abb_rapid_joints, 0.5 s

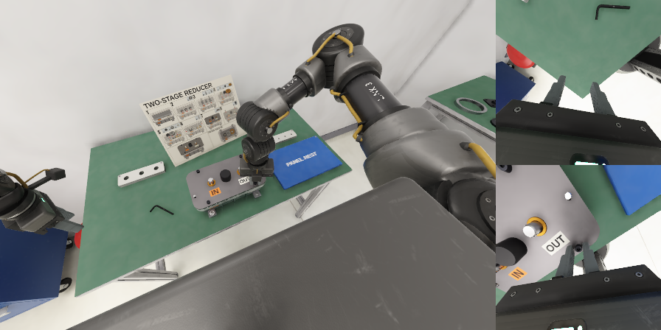R joints 96 23 -118 127 -66 -10 34, 391 -173 108, 0 0 -100, -39 -92 0, 18. L joints 114 56 -123 122 -72 5 95, 430 380 192, 0 -1 -100, -85 -53 0, 48. Torso joints 802. Base. Camera 117 -27 666, 53 -22 -82, -38 -92 0
T_ROB_R: MoveAbsJ [96.0,22.8,-117.5,126.8,-66.2,-10.2,33.7], vmax, fine, tool0;
T_ROB_R: g_MoveTo 17.7;
T_ROB_L: MoveAbsJ [113.7,55.9,-122.7,121.8,-72.1,4.7,94.8], vmax, fine, tool0;
T_ROB_L: g_MoveTo 47.5;
Set_torso [801.8];
Set_base [0.0,0.0,0.0];

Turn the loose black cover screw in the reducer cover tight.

T_ROB_R: MoveAbsJ [97.2,22.1,-119.2,126.9,-64.6,-10.0,-33.9], vmax, fine, tool0;
T_ROB_L: MoveAbsJ [113.7,55.9,-122.7,121.7,-72.1,4.7,94.7], vmax, fine, tool0;
